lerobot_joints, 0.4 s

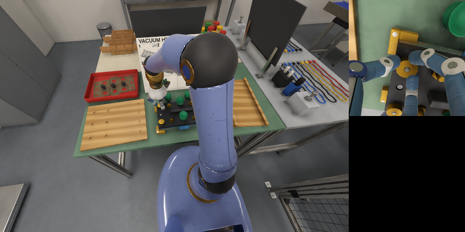R joints -20 20 2 109 -1 51 130, 455 155 60, 0 0 -100, -29 -96 0, 21, tips 0 -18 145, 18 1 144, -11 16 145. Torso joints 444. Base. Head -9 57. Camera 9 141 635, 53 -8 -84, -15 -99 0
{"j1.pos": -19.7, "j2.pos": 20.1, "j3.pos": 2.2, "j4.pos": 109.2, "j5.pos": -1.3, "j6.pos": 50.5, "j7.pos": 129.5, "grip.pos": 15, "thumb_x.pos": 0.0, "thumb_y.pos": -18.2, "thumb_z.pos": 145.3, "index_x.pos": 18.2, "index_y.pos": 1.1, "index_z.pos": 144.5, "middle_x.pos": -10.8, "middle_y.pos": 15.8, "middle_z.pos": 145.3, "t1.pos": 444.4, "forward.pos": 0.0, "left.pos": 0.0, "turn_left.pos": 0.0, "pan.pos": -8.6, "tilt.pos": 57.4}

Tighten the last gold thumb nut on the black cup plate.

{"j1.pos": -19.5, "j2.pos": 20.1, "j3.pos": 2.3, "j4.pos": 109.2, "j5.pos": -1.3, "j6.pos": 50.7, "j7.pos": 128.5, "grip.pos": 15, "thumb_x.pos": 1.0, "thumb_y.pos": 8.2, "thumb_z.pos": 129.5, "index_x.pos": -21.0, "index_y.pos": 4.5, "index_z.pos": 121.5, "middle_x.pos": 9.8, "middle_y.pos": -22.3, "middle_z.pos": 118.3, "t1.pos": 444.4, "forward.pos": -0.1, "left.pos": -0.1, "turn_left.pos": 0.0, "pan.pos": -8.5, "tilt.pos": 57.2}
